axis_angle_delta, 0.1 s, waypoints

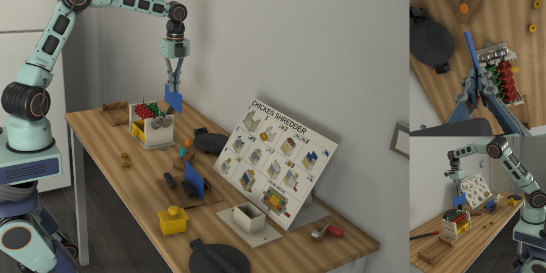R 572 65 255, 1 -1 -100, -100 2 -1, 3. Base. Camera -181 -1383 827, 48 77 -43, 86 -50 7

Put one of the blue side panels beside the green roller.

position: 0.7 8.4 -0.3; rotation: 0.07 0.15 -0.99 3.8; gripper: 0.0
base: 0.0 0.0 0.0
